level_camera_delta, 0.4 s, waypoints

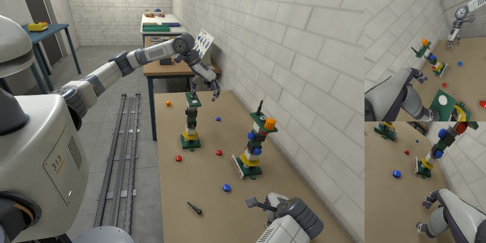R 303 623 321, 0 100 0, 36 0 93, 44, tips 15 17 124, 24 76 125, 6 76 126, -10 40 66, -22 39 60. L 103 376 709, 0 100 -2, -93 1 37, 74, tips 9 -1 123, 24 -89 125, 7 -90 125, -10 -40 66, -21 -39 59. Base. Camera 669, 1 59 81, 100 -3 0

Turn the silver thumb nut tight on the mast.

R500499500500500500499t500500500i500500500m500500500r500500500l500500500 L483503516499499500498t511498501i500500500m500500501r500500500l500500499 B500500500
